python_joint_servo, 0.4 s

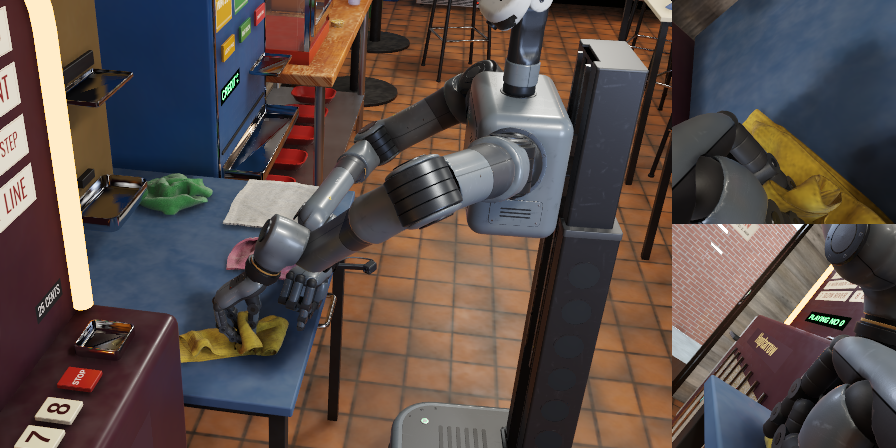R joints 50 23 -71 91 -154 8 -151, 433 257 803, 23 62 -75, 24 71 66, 0, tips 24 43 81, 23 47 124, 6 44 75, -13 40 67. L joints 91 83 -123 122 44 -41 88, 536 276 791, -15 0 -99, -98 -9 15, 5, tips 16 -31 125, 24 -52 125, 6 -54 126, -13 -48 121. Torso joints 573. Base. Camera 279 1497 1705, 6 -87 -48, -100 -9 3
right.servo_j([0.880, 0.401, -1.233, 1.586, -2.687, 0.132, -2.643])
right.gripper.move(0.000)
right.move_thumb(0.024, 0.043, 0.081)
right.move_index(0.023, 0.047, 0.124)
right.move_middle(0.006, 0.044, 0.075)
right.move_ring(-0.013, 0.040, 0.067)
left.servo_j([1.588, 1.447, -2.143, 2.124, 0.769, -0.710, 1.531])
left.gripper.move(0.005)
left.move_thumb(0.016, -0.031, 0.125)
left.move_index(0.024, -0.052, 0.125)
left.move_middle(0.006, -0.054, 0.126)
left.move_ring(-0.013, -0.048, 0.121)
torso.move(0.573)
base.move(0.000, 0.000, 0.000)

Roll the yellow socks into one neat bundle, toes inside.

right.move_thumb(0.024, 0.044, 0.080)
right.move_index(0.024, 0.046, 0.124)
right.move_ring(-0.013, 0.041, 0.067)
left.servo_j([1.672, 1.417, -2.145, 2.088, 1.072, -0.735, 1.331])
left.gripper.move(0.000)
left.move_thumb(0.018, -0.051, 0.120)
left.move_index(0.023, -0.044, 0.122)
left.move_middle(0.006, -0.049, 0.123)
left.move_ring(-0.012, -0.047, 0.121)
